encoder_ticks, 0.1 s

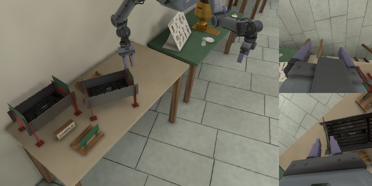R joints -27 118 -104 130 61 -10 -80, 13 -563 1045, 33 -17 -93, -44 -90 0, 32. L joints 35 -16 -31 76 14 -115 21, 533 -46 1071, 0 0 -100, 0 -100 0, 94. Torso joints 567. Base. Camera 822 -1379 1937, -47 53 -71, 75 66 -1
1735,3391,863,3526,2747,1933,1139,32,2446,1868,1695,2917,2213,744,2285,94,567,0,0,2048

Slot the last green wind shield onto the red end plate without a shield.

1719,3394,868,3528,2760,1936,1141,32,2446,1868,1695,2917,2213,743,2285,94,566,0,0,2048
